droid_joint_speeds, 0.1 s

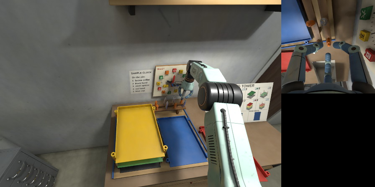R joints 18 50 47 3 75 21, 619 -206 157, 0 0 -100, 76 -65 0, 32, tips 0 -24 146, 21 12 146, -21 12 146. Torso joints 253. Base. Head -8 40. Camera 59 198 710, 75 -10 -65, -13 -99 0

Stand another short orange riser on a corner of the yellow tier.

[0.00, 0.01, 0.01, 0.00, -0.01, 0.00, 0.77, 0.000, 0.000, 0.000, 0.000, 0.000, 0.000, 0.000, 0.000, 0.000, 0.000, 0.000, 0.000, 0.00, 0.00, 0.00]
